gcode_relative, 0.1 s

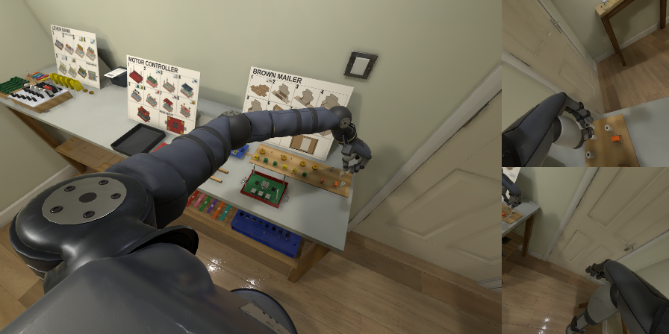R 358 -452 331, 0 0 -100, 100 0 0, 96, tips 15 -12 123, 21 106 124, 4 106 125, -13 107 122, -28 104 102. L 669 39 91, 1 0 -100, -52 86 0, 3, tips 16 -38 124, 24 -57 125, 7 -55 125, -10 -42 57, -22 -41 52. Base. Head 38 50. Camera 110 47 622, 50 40 -77, 62 -78 0

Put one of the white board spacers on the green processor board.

T2 G91 G1 X-11.1 Y15.2 Z10.5 A0.1 B0.0 C-2.0 S0.0
